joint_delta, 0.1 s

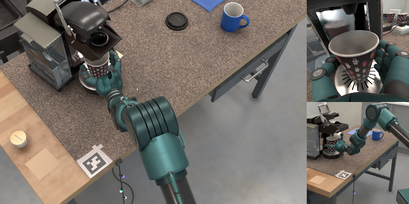R joints 62 59 96 0 -56 95, 416 -748 849, 46 -87 -14, -89 -46 -9, 90, tips 0 -57 145, 35 51 147, 12 51 147, -12 51 147, -35 51 147. Camera 203 53 2022, 1 -49 -87, -100 -7 3

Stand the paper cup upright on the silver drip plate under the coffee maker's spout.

R500500500500500500503t500500500i500503500m500503500r500503500l500503500
